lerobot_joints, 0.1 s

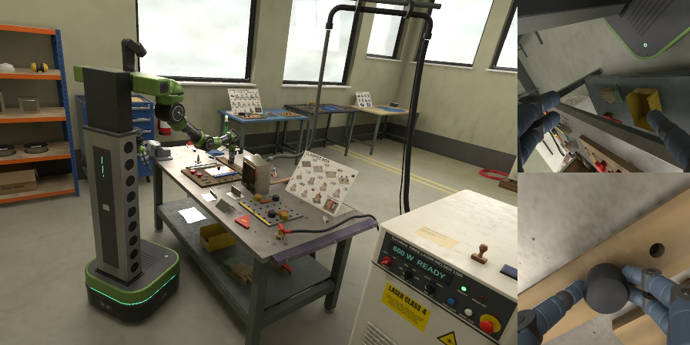R joints 5 47 47 27 -63 135, 781 -241 789, 0 0 -100, -83 -55 0, 35, tips 0 -25 145, 12 27 146, -12 28 147. L joints -1 -27 142 16 -103 -130, 252 97 822, -31 -66 -69, 68 35 -64, 89, tips 0 54 145, 12 -53 147, -12 -53 147. Torso joints 518. Base. Camera -1273 -1316 1617, 86 35 -36, 41 -91 10
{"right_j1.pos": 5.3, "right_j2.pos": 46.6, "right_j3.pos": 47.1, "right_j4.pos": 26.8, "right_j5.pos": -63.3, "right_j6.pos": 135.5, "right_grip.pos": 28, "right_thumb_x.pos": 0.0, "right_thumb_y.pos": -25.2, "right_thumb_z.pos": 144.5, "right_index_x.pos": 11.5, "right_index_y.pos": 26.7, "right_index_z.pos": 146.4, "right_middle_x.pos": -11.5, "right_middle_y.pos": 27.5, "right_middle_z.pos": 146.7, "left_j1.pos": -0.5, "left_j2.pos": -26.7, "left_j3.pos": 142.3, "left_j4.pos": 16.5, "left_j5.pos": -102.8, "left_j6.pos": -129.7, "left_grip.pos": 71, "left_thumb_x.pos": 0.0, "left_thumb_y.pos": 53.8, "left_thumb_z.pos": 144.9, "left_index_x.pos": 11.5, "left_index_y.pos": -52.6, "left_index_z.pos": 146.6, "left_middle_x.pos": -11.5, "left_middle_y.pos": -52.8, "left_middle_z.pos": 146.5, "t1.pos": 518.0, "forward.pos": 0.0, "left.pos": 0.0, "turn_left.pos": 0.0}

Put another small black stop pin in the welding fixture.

{"right_j1.pos": 5.2, "right_j2.pos": 45.1, "right_j3.pos": 58.1, "right_j4.pos": 24.1, "right_j5.pos": -72.4, "right_j6.pos": 135.6, "right_grip.pos": 16, "right_thumb_x.pos": 0.0, "right_thumb_y.pos": 7.0, "right_thumb_z.pos": 129.5, "right_index_x.pos": 11.5, "right_index_y.pos": 0.3, "right_index_z.pos": 137.0, "right_middle_x.pos": -11.5, "right_middle_y.pos": 0.0, "right_middle_z.pos": 136.7, "left_j1.pos": -0.5, "left_j2.pos": -26.8, "left_j3.pos": 142.4, "left_j4.pos": 16.5, "left_j5.pos": -102.8, "left_j6.pos": -129.8, "left_grip.pos": 71, "left_thumb_x.pos": 0.0, "left_thumb_y.pos": 53.7, "left_thumb_z.pos": 145.0, "left_index_x.pos": 11.5, "left_index_y.pos": -53.0, "left_index_z.pos": 146.7, "left_middle_x.pos": -11.5, "left_middle_y.pos": -53.1, "left_middle_z.pos": 146.6, "t1.pos": 518.2, "forward.pos": -0.1, "left.pos": -0.1, "turn_left.pos": 0.0}
